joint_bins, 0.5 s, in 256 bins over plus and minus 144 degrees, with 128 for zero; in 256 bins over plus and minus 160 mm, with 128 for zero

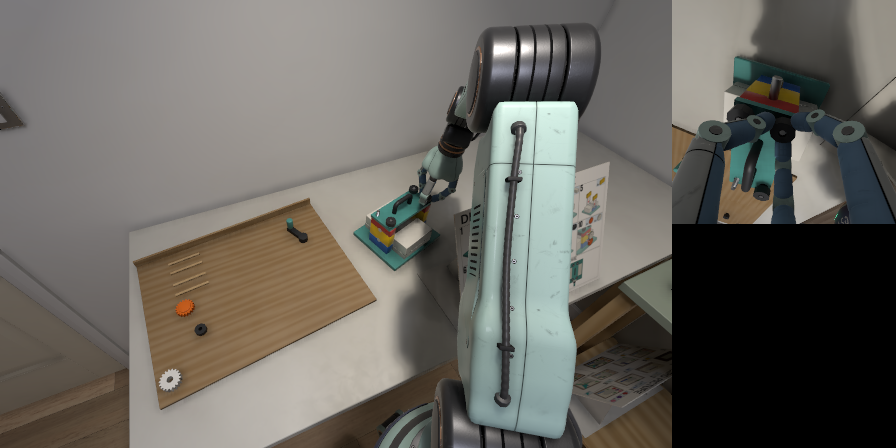R joints 51 37 86 17 52 134, 371 -418 133, 11 8 -99, -96 26 -8, 20, tips 0 -18 146, 15 8 146, -16 8 146. Torso joints 273. Base. Head -39 48. Camera 34 160 722, 52 -42 -74, -63 -78 0

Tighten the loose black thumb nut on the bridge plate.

128 128 128 128 128 155 47 128 119 131 139 133 132 120 135 132 128 128 128 128 128 128
